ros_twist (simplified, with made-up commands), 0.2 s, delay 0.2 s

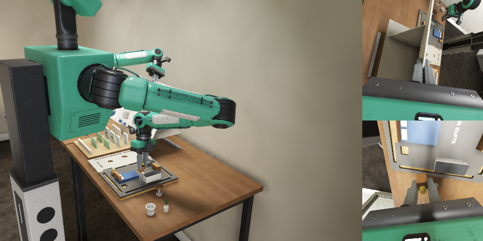R 292 -120 119, -15 -11 -98, 98 14 -16, 21. L 662 259 369, -47 -52 -71, -86 11 50, 3. Base. Camera -410 -1091 757, 65 68 -33, 73 -68 3

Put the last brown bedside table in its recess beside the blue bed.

right_twist: {linear: {x: -0.096, y: 0.072, z: -0.107}, angular: {x: 0.06, y: 0.05, z: -0.47}}
right_gripper: {position: 0.000}
left_twist: {linear: {x: 0.000, y: 0.002, z: 0.000}, angular: {x: 0.00, y: 0.00, z: 0.00}}
left_gripper: {position: 0.001}
cmd_vel: {linear: {x: 0.000, y: 0.000}, angular: {z: 0.00}}
